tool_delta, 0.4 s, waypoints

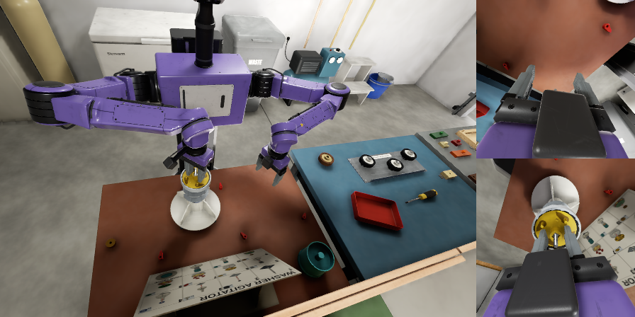R -53 576 412, 0 100 0, 88 0 -48, 34. L 208 647 489, 0 100 -1, -66 1 75, 79. Base. Camera 829, 11 75 65, 99 -15 0

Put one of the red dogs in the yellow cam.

R473483450500500511500 L466430541500500480450 B500500501
